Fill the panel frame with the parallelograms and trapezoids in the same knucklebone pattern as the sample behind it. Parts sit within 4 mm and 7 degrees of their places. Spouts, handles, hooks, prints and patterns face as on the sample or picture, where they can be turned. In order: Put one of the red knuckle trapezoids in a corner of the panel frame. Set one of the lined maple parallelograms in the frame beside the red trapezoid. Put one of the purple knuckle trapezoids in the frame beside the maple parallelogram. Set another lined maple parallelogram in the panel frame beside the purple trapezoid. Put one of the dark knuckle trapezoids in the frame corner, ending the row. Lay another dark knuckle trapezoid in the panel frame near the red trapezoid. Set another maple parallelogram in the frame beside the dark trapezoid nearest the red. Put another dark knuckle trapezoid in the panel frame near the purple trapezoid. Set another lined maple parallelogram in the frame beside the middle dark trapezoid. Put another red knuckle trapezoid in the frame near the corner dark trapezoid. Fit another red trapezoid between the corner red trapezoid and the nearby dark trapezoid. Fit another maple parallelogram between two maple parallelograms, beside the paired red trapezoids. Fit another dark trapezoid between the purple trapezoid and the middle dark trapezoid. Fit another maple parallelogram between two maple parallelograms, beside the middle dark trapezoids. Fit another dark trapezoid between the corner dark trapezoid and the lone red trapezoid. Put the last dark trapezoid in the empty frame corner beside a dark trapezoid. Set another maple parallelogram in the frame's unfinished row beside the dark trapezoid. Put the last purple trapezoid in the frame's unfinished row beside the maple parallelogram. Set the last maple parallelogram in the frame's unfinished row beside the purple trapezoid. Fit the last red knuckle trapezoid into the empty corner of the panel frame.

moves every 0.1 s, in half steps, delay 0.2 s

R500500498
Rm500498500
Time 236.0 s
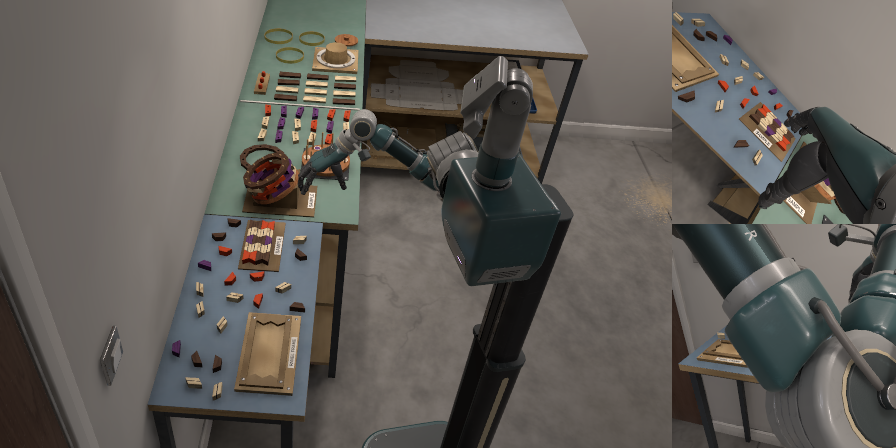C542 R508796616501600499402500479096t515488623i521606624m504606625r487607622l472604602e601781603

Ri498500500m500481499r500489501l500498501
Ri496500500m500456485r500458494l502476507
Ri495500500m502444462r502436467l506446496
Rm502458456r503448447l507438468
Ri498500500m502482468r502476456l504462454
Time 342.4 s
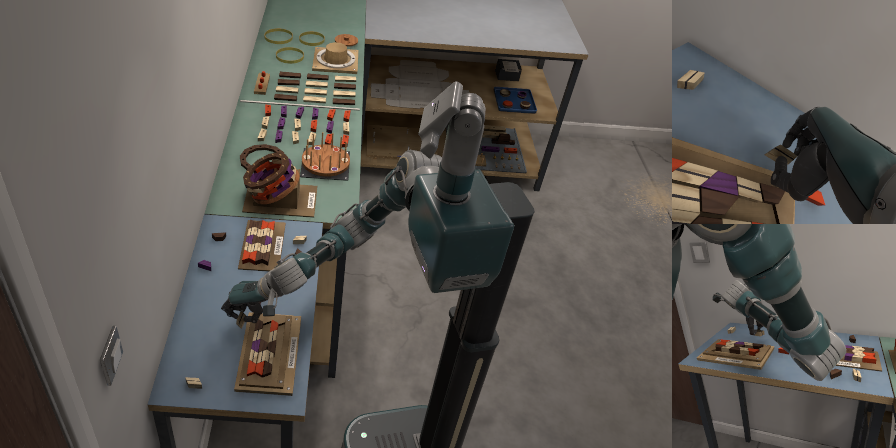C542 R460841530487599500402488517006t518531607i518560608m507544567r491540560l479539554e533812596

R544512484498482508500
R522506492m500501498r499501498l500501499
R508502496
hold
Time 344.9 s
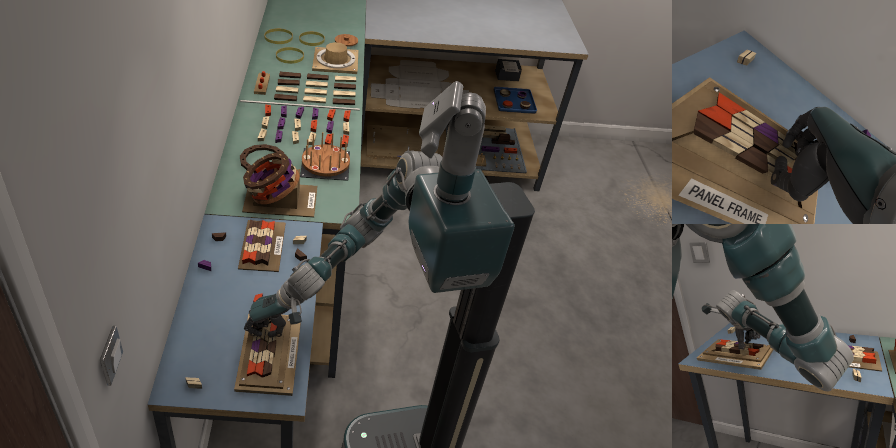C542 R474848524501600494400501503007t518531607i518560608m507545563r490543556l478542551e538813598

R500502498t500499500i500499500
R502496498i500501500
R504486500500498500500t500498500i500502500e492494508
R506474510500492500500t500497500i500503500e490486524
R508468526502486500500t499493501i499509500m500499505r500498504l500498503e494478544
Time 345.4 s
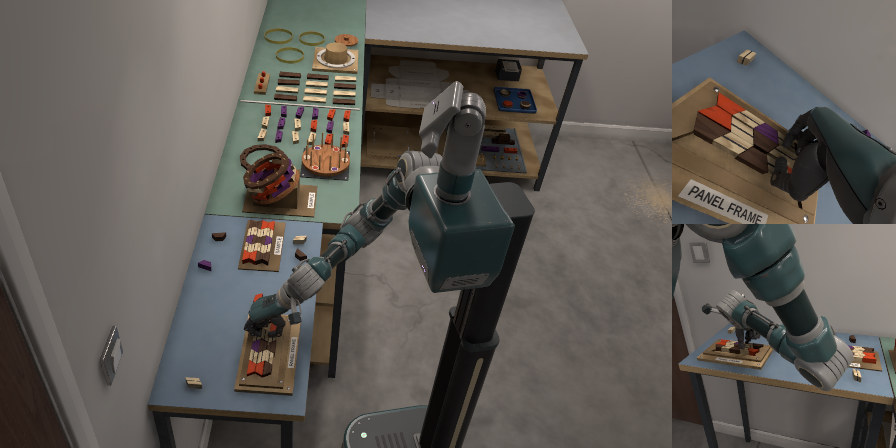C542 R473848524501600494400501502008t518530607i518560608m507545563r490543556l478542551e538813598

R514476554502482502500t499494499i499509499m500498507l501497504e510464572
R520490578502478502500t499496499m500499509r500498507l500499504
R525500600502472500500m500500506r500500504l500499502
R529500610502470500500m500501504r500500503l500500502
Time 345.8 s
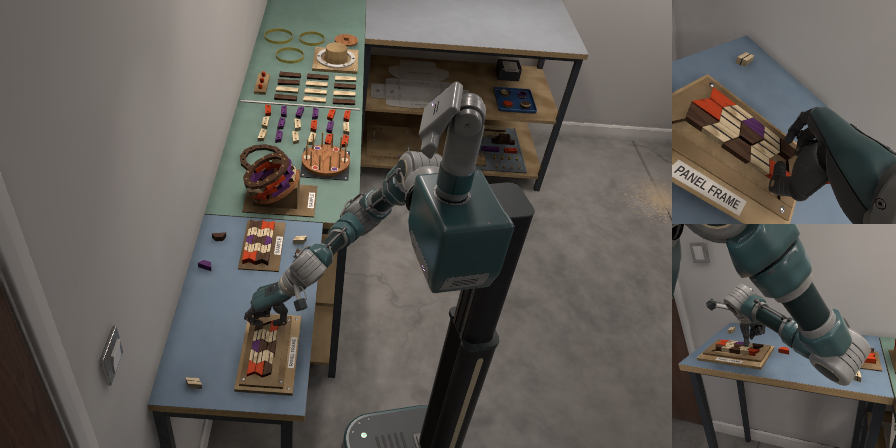C542 R475843531500600495400500493018t517523607i517569608m507543568r490541559l478540554e537809606

R529498612502470502500m500501502r500500502
R529498610502468502500m500500502r500500502l501500502
R529498610502468502500r500500502
R527498612502468502500r500500502l500500502
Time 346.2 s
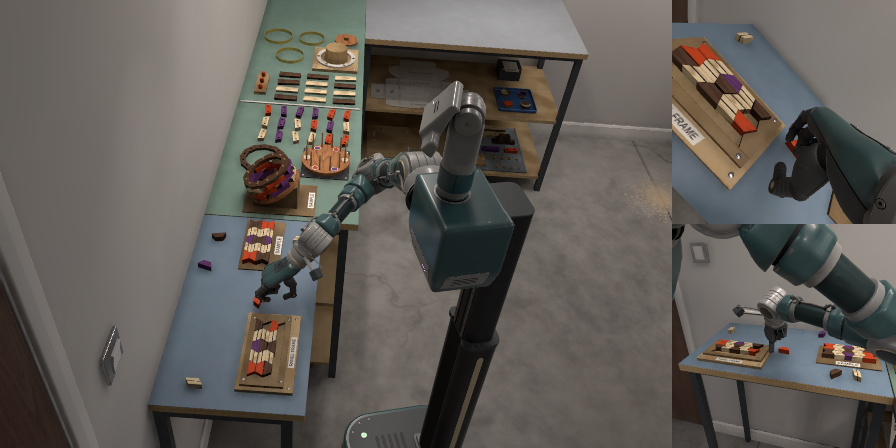C542 R480844554501600497404500472019t517523606i517571608m507544573r490541563l478540556e545791631

R527500612502470502500l500500502
R525502610502470502500r500499501
R525508602502470502500
R523516594502470500500
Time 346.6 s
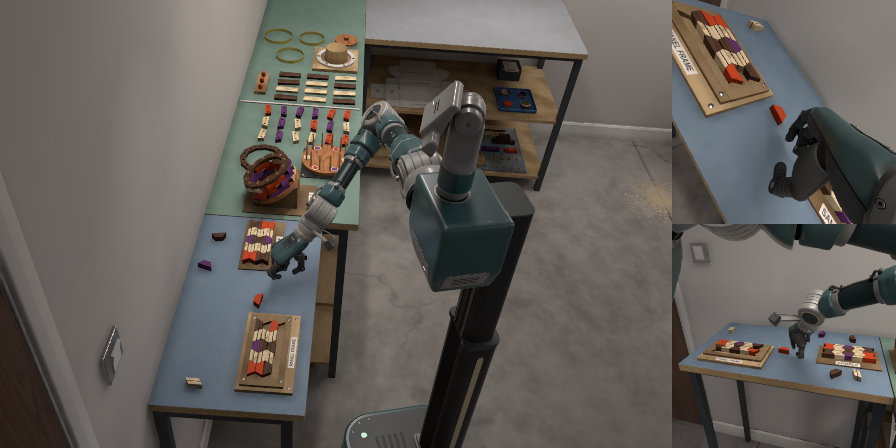C542 R486844577500600498412499453019t517523606i517571608m507543574r490541566l478540558e548758647

R522518574500476500500l501499501
R516512550500486500500
R512506530500490500500
R510504524502492500500
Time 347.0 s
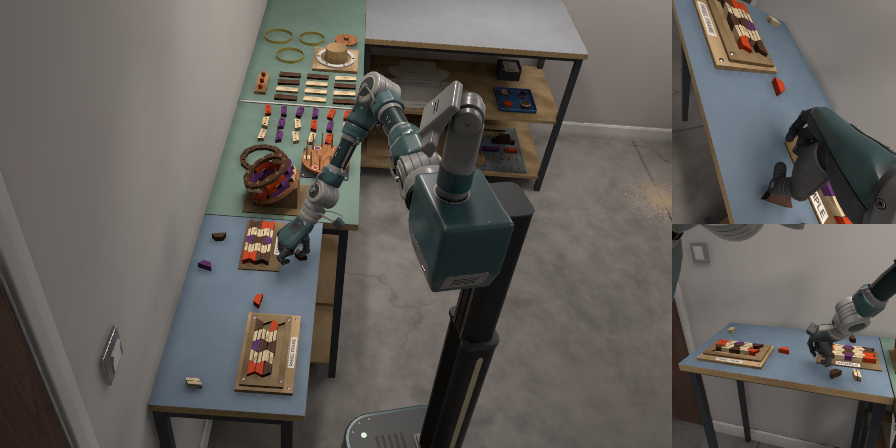C542 R490847594499600498422498438019t517523606i517571608m507543574r490540566l479539559e543735648

R508506524502492500500
R508506524502492500500
R508508524500492500500
R508508526500490500500
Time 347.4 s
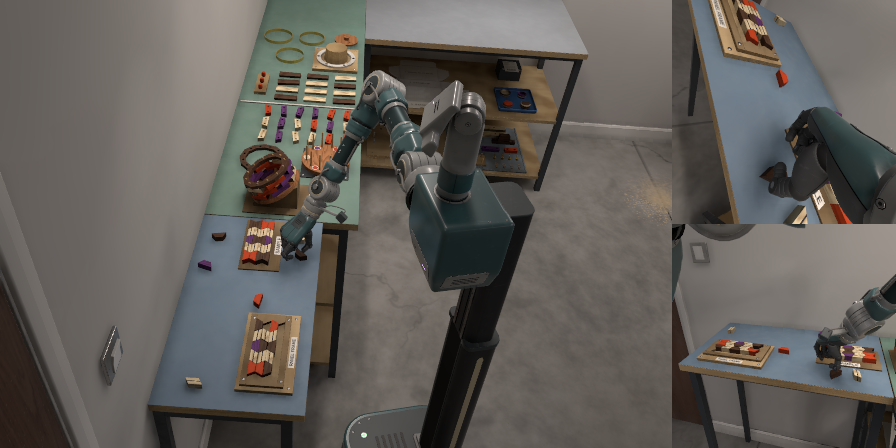C542 R491848599499600499425499434019t517523606i517571608m507543574r490540566l479539560e546734649

R508506524500490502500
R506504514500492502500
hold
hold
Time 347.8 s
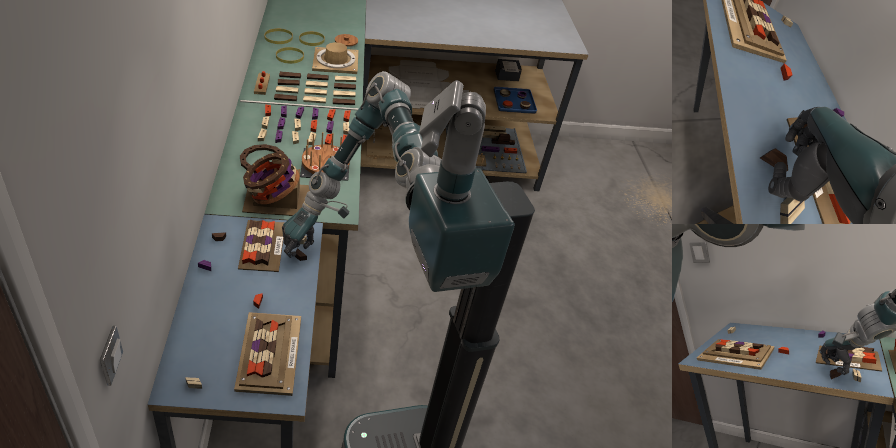C542 R493850605499600499430499429019t517523606i517571608m507543574r490540566l479539560e550736650

hold
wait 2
R500496498
hold
hold
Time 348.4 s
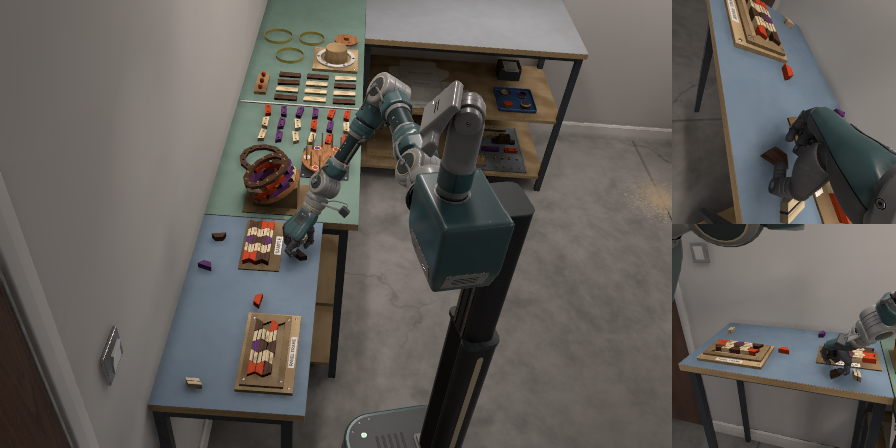C542 R493850605499600499431498428019t517523606i517571608m507543574r490540566l479539560e550736650

R500498496
hold
hold
R500498498
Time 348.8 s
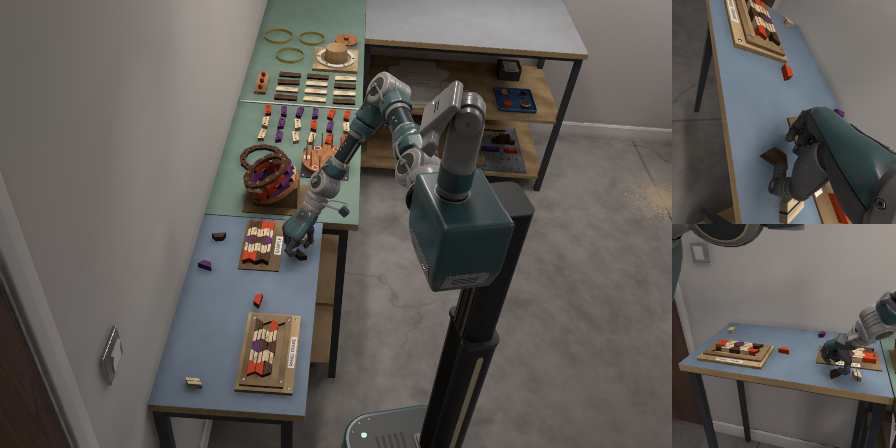C542 R493850605498600499431498428019t517523606i517571608m507543574r490540566l479539560e550736650

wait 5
R500508498502500498500t500503500i500497500
R502518498t500505500i500495500
R502520498t501505500
R500512498i501495500
Ri501495500
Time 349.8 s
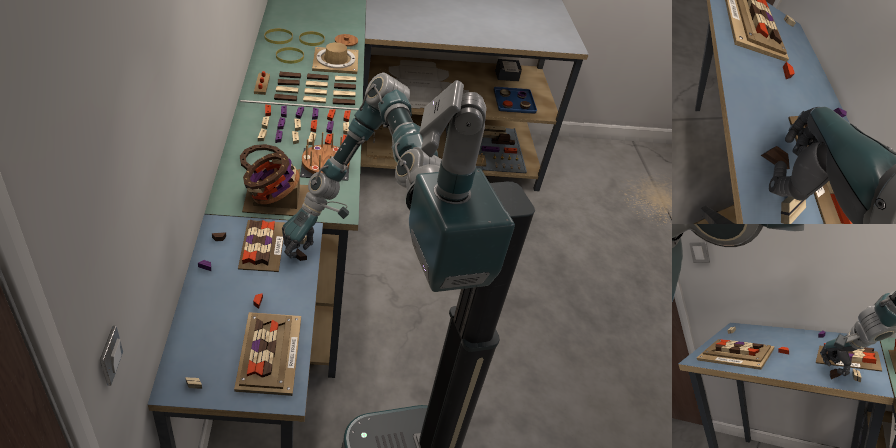C542 R493852605500600499431499428016t517525607i517568608m507543574r490540566l479539560e549737650

Rt500501500i501495500
Rt500502500i500495500
Rt500503500i500495500
Rt500504500i500495500
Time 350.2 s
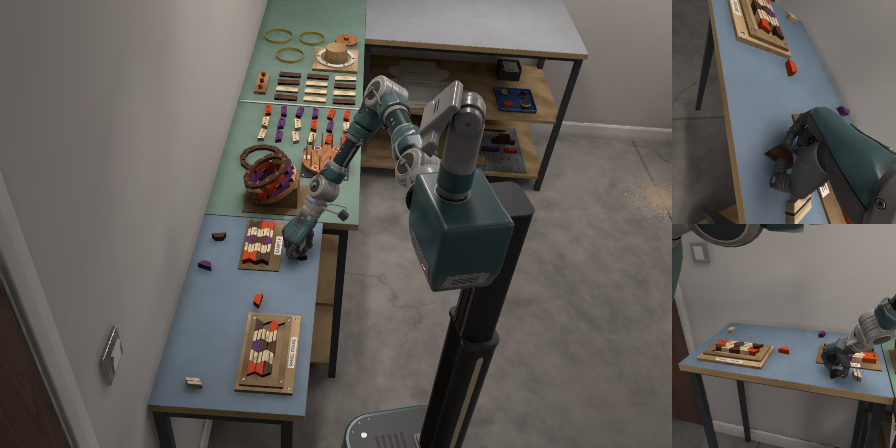C542 R493854606499600499431499428009t518529607i518562608m507543574r490540566l479539560e548739650

R502496498t500500499i500499499
R502486498t500503498i500497498m500500499r500500499l500501499
R500472496500502500500t500505497i501495497m500500497r500500497l500500497
R498456488500504500500t500506497i501494497
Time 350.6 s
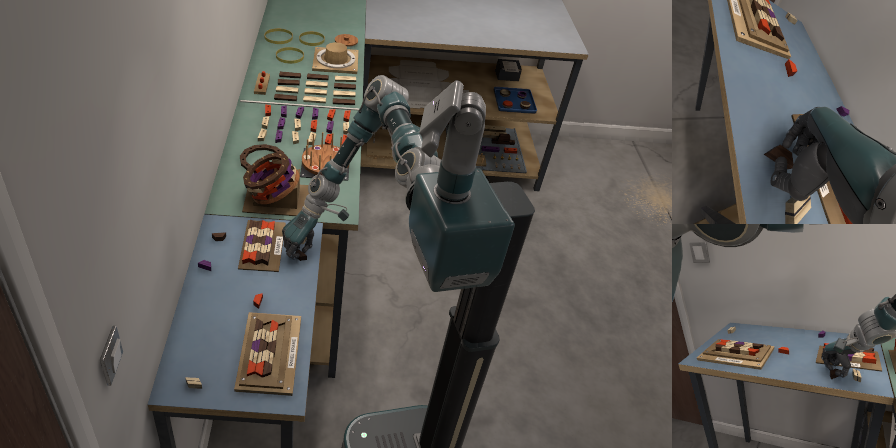C542 R493853605499600499431499428007t517530607i518560609m507543574r490540566l479539560e548738650

R496450478500508500500m500500497r500500497l501500497e492458494
R490452460500514500500m500500497r500500497l501501497
R484460440498520498500m500500497r500500497
R476472418498524500500e468502494
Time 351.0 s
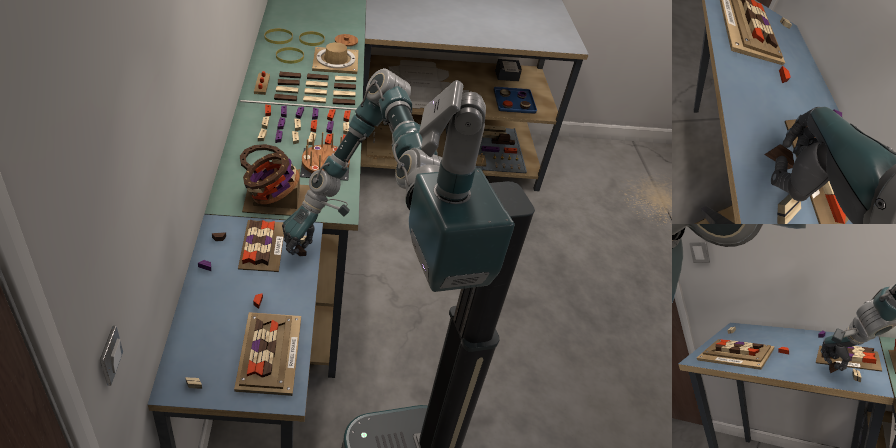C542 R493846604499600499429499430006t518531607i518560608m507543571r490540563l479539557e549732650

R473488404498528500500m500500497r500500497l500500498
R473498396498530500500
R473500396498532498500
R473498396498532498500m500500497r500501498l500501498
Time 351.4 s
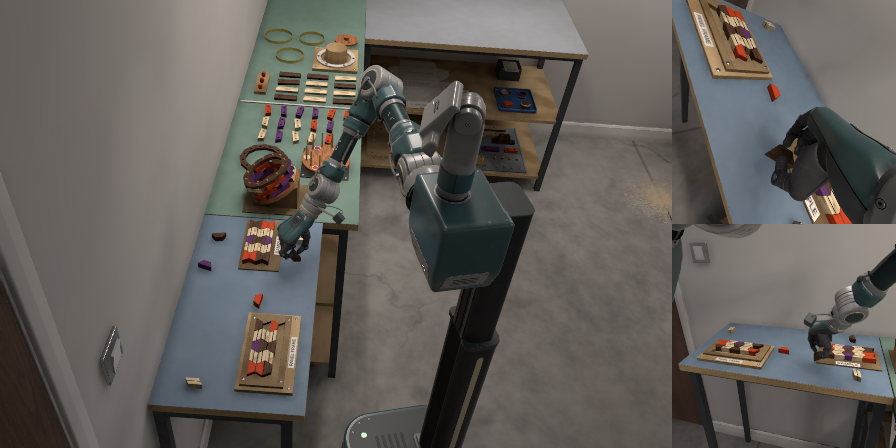C542 R488841590500600499418499442006t518531607i518561608m507543568r490540560l479540554e543732648

R475500396498532498500
R475500394498530500500
R473502394498530500500m500501498r499501499l500501499
R473502394498532500500
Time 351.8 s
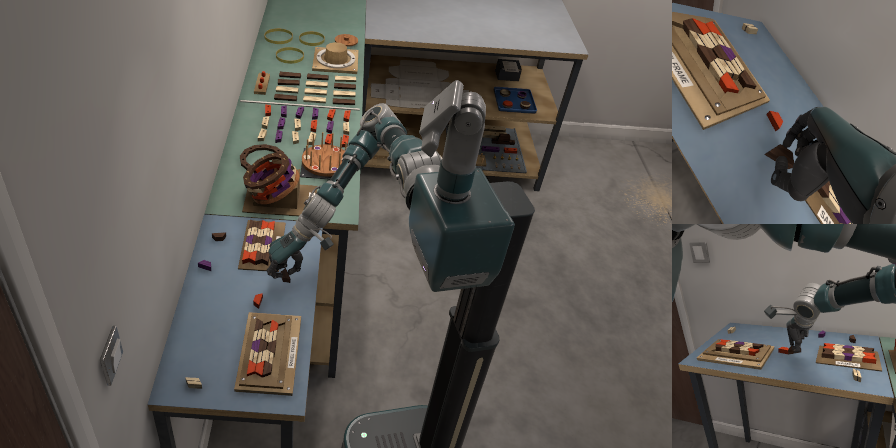C542 R483841569501600497408500461006t518531607i518561608m507543564r490540557l479541552e548765646

R475506396498532500500
R479510406498530500500m500501500r500502499
R480516418498528500500e471576402
R486516438500524500500
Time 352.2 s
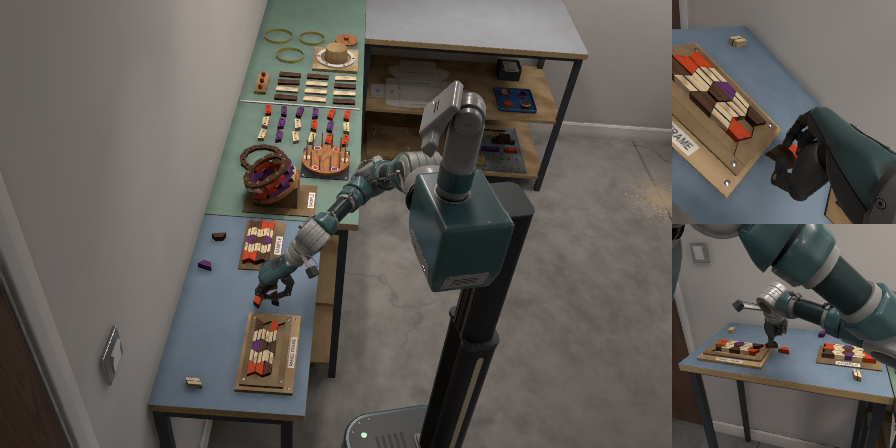C542 R478841550501600496402500479006t518531607i518561608m507544563r490541556l478542551e544796626

R492512456500518500500
R496506476
hold
hold
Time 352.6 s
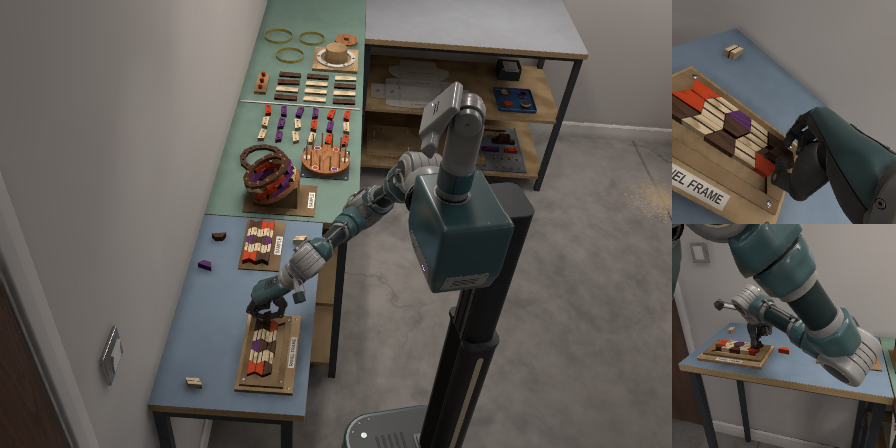C542 R474844534501600495400501498007t518531607i518561608m507545563r490543556l478542551e539808609

hold
hold
hold
R504500500
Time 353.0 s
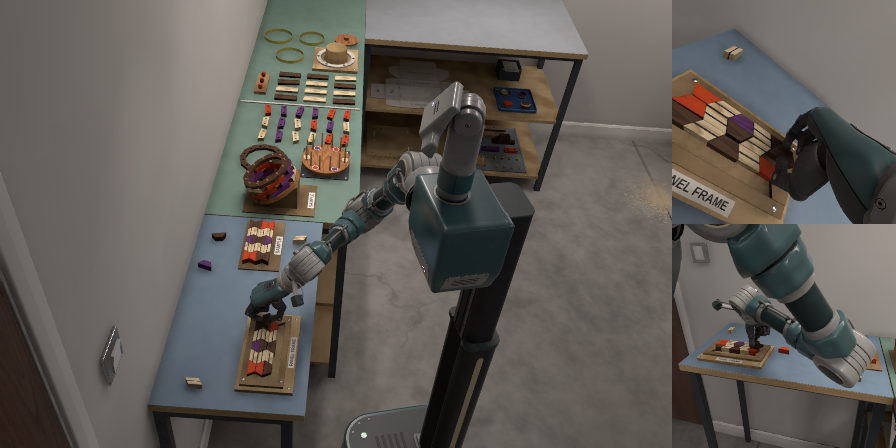C542 R473844533500600494400500499007t518531607i518561608m507545563r490543556l478542551e539809608

hold
R504500500
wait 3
R502498500490502502500
R504498502478502504500
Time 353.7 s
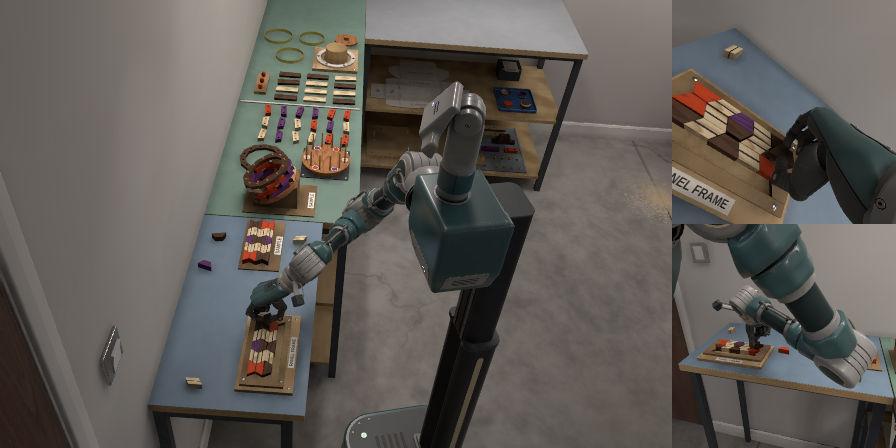C542 R474845533500600494400500499007t518531607i518561608m507545563r490543556l478542551e539809608

R504500502480500502500
R504506500490500502500
R502508496
R502510490
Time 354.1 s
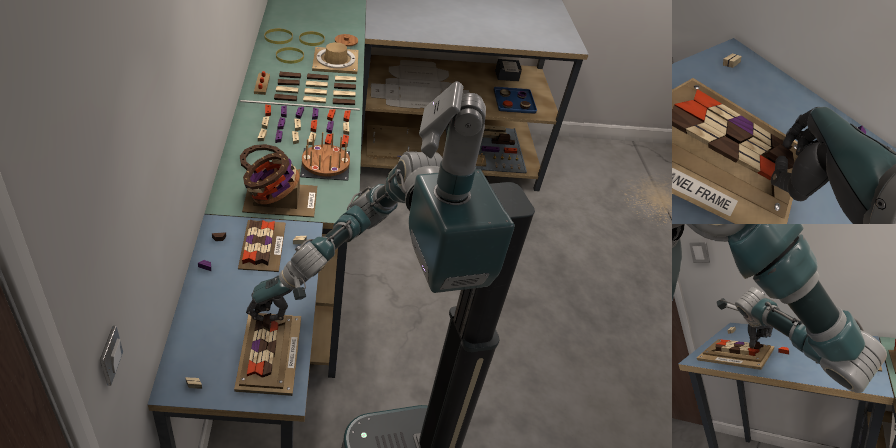C542 R474845534499599484400499499007t518531607i518561608m507545563r490543556l478542551e543808612

R500506492
R500506496
R502508500500500500500
R504510498
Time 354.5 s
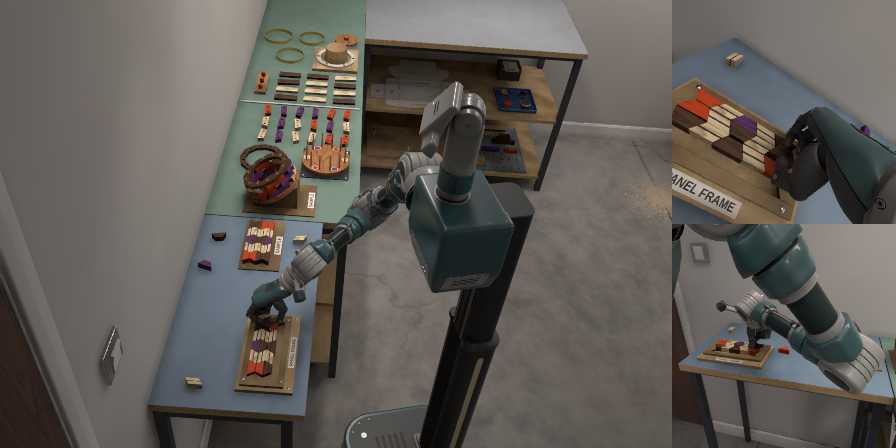C542 R474846532499599483400499500007t518531607i518561608m507545563r490543556l478542551e544808611

R502508498
R502502498
hold
hold
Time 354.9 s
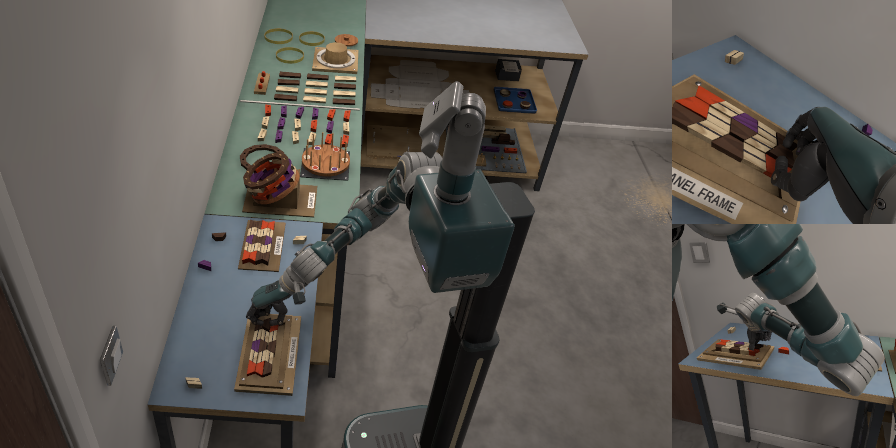C542 R474848533499599483400499500007t518531607i518561608m507545563r490543556l478542551e544809611

hold
R502502498498500500500t500503498i501494497
R502502500498498502500t500501499i500498499
R502496500498500502500t500499500i500501500
R502486502500498500500t500498500i500502500
R496476510502488498500t500497500i500503500
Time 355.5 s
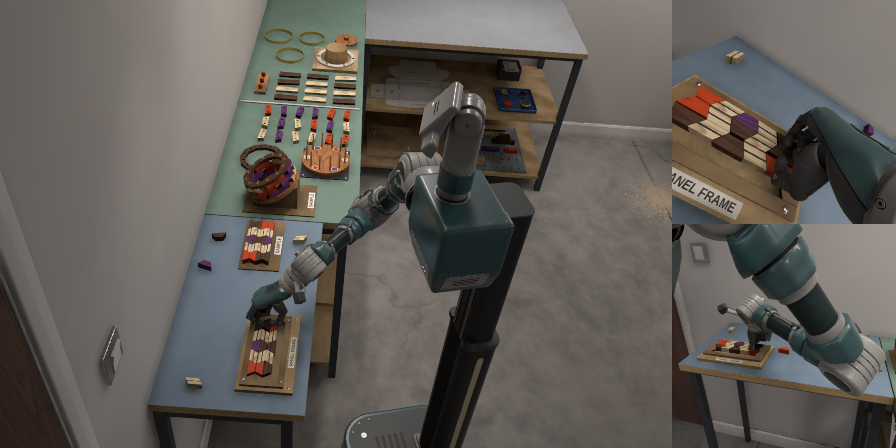C542 R474849533499598482400498499007t518531607i518561608m507545563r490543556l478542551e544809611

R486470524506476498500t499494501i499507500m500499504r500499502l500499501
R474478550510464498500t499493501i499509500m500498507r500498506l500498505
R464490572512456496500t499495500i499507499m500498507r500499505l500499504
R453496594514448496500t500498499m500500506r500499503l501498504
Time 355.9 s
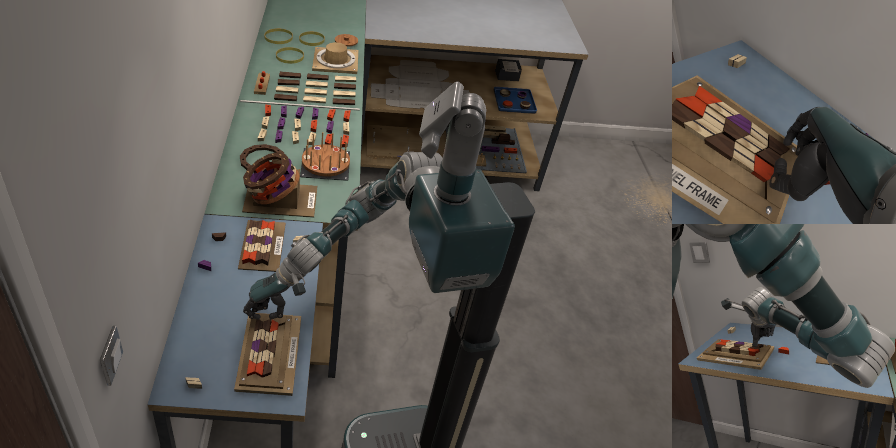C542 R472844536501599484401499489014t517526607i517566608m507544565r490542557l478541551e542805615

R447496602514444498500m500500505r500500502l501499504
R447496606516442500500r500500502l501499504
R449496606516440502500r500500502
R449496606516440504500r500500502
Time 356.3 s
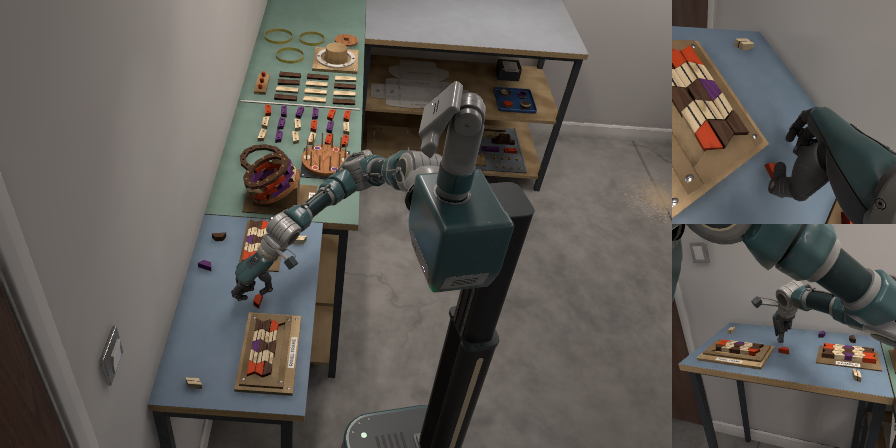C542 R462844555507600496411504454019t517523607i517571607m507543573r490541562l479539557e535788630

R449496606514440504500r500500502l500500501
R449498606514440506500r500500502
R451498606514440508500
R453504606514440508500r500499501
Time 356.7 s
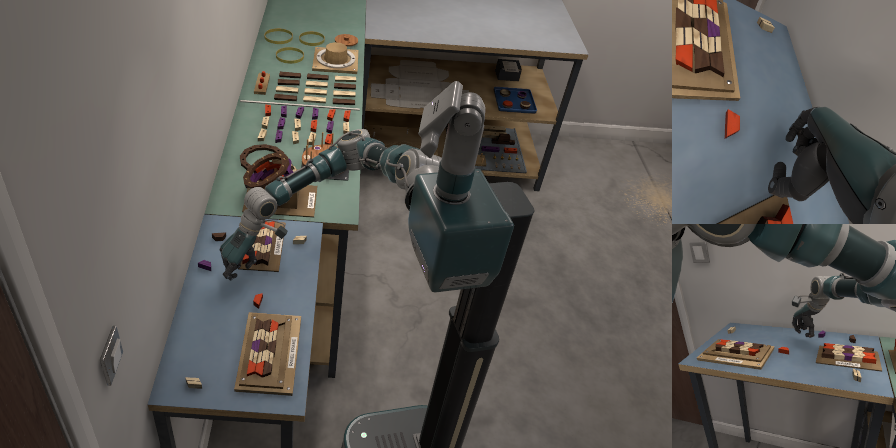C542 R453844575504600508433508426019t517523607i517571607m507543574r490541564l479539559e531774636

R453510604512440510500
R453518604512440512500
R453522604512440514500
R459524596510442512500
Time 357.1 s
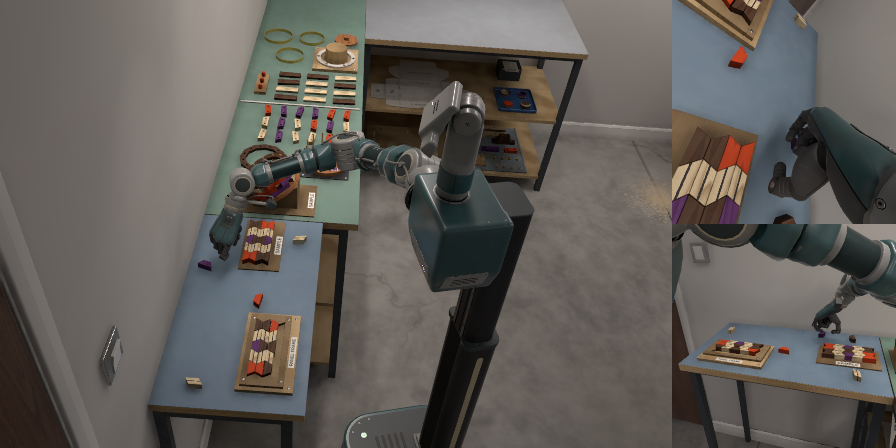C542 R440845600492598516471513405019t517523607i517571607m507543574r490540566l479539559e526774634

R468522582508448512500
R478518558506458510500
R488512538506468508500
R496504518504482506500
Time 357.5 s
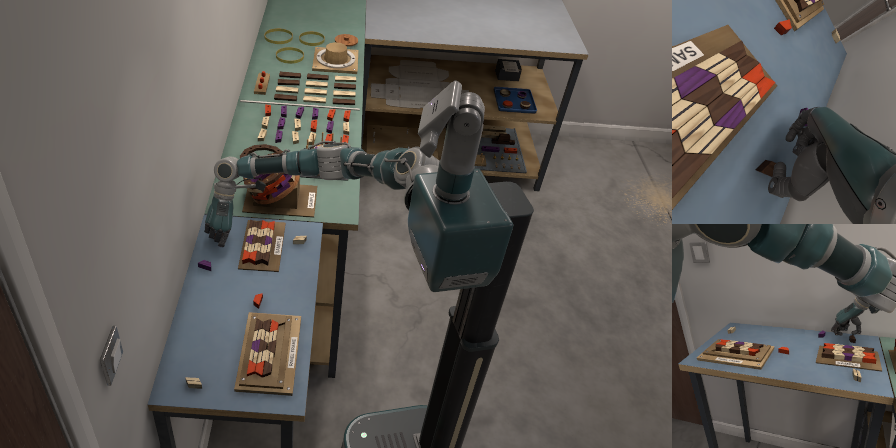C542 R431850618477596515507517402019t517523607i517571607m507543574r490540566l479539559e515777624

hold
hold
hold
R504498498
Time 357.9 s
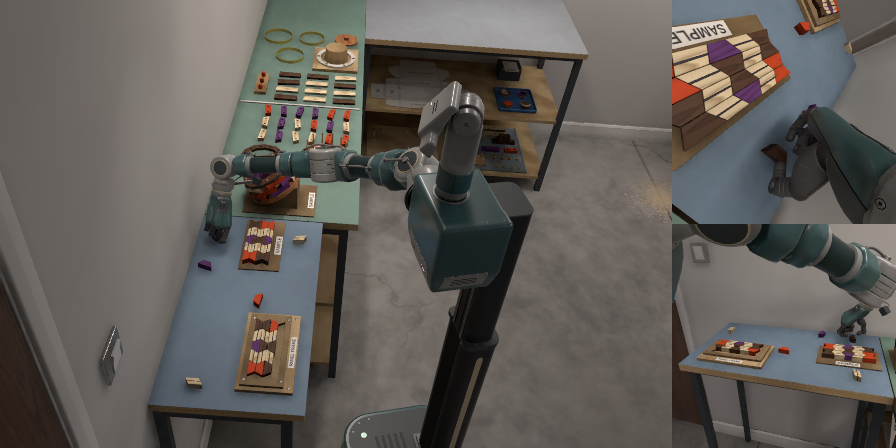C542 R429851622473595513517519403019t517523607i517571607m507543574r490540566l479539559e510776620

hold
hold
R504496496
hold
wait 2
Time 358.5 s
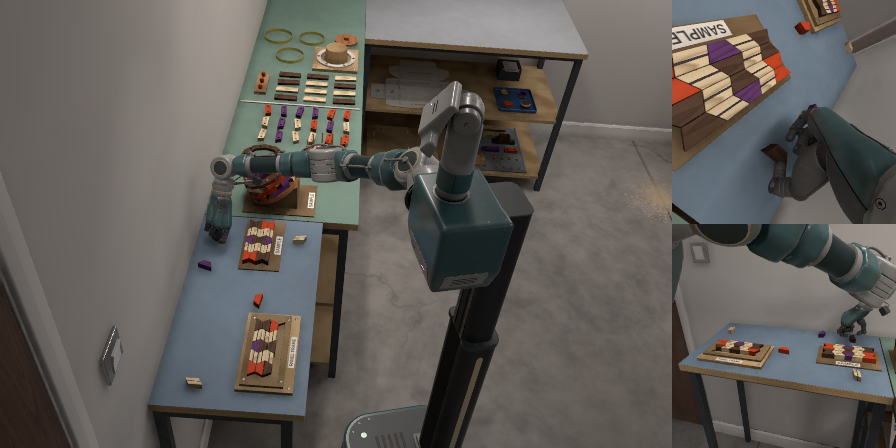C542 R429851622473595514517519403019t517523607i517571607m507543574r490540566l479539559e510776620

R504508498t500505500i500495500
R504518500500498500500
R504518498
R504510498i500495500
Rt500501500
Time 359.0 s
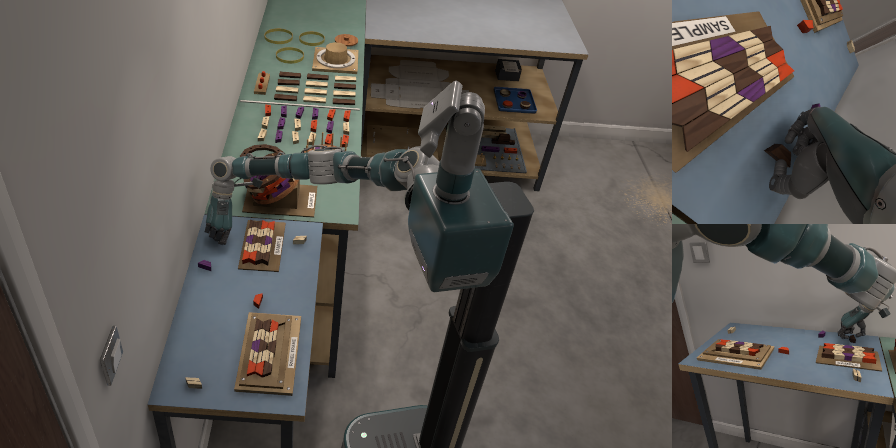C542 R429854622473595513518519403013t517527607i517567607m507543574r490540566l479539559e509777618

Rt500502500i500495500
Rt500503500i500495500
Rt500504500i500495500
Rt500501500i500499500
